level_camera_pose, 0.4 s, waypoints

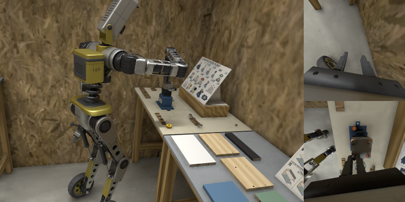R 154 445 1559, 0 100 0, 89 0 46, 12. L -513 1028 1587, -44 89 13, 21 -4 98, 40. Base. Camera 1448, 4 36 93, 99 -11 0
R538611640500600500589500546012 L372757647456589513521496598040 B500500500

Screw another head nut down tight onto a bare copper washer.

R538611640500600500552500585027
